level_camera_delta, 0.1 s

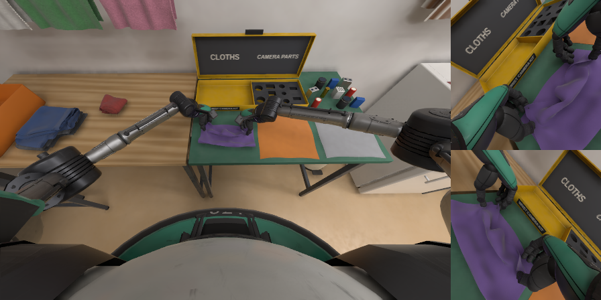R 91 546 420, 0 100 -8, -38 8 92, 26, tips 15 26 124, 21 67 125, 4 67 125, -13 68 121, -27 70 109. L -89 547 447, -1 100 -8, -37 -8 -92, 26, tips 15 -26 124, 21 -67 126, 4 -67 125, -13 -68 122, -27 -70 109. Base. Head 0 57. Camera 567, 0 87 50, 100 0 0

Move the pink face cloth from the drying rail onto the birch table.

R501501506504500500500t500500500i500500500m500501500r500500501l500500500 L500499504504500500501t500500500i500500500m500500500r500501500l500500500 B500500500
